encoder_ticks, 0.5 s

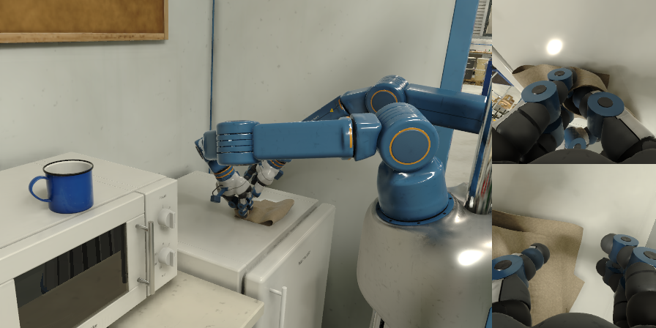R joints -48 92 -24 52 -148 -14 -149, 567 314 920, 44 42 -79, 89 -28 35, 52, tips 0 -38 118, 17 37 119, -16 37 119. L joints 70 77 67 76 117 -73 40, 465 371 891, -2 -48 -88, 74 58 -33, 0, tips 0 5 117, 18 -6 119, -17 -8 119. Torso joints 286. Camera -715 722 1426, 91 -27 -31, -27 -96 5
1505,3098,1775,2642,361,1883,352,52,0,-38,118,17,37,119,-16,37,119,2845,2929,2814,2913,3383,1216,2499,0,0,5,117,18,-6,119,-17,-8,119,286

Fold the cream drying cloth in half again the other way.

1566,3049,1786,2636,415,1730,436,69,0,-47,115,15,46,117,-15,45,117,2845,2929,2814,2913,3383,1216,2499,0,0,-10,105,15,4,113,-15,4,113,286
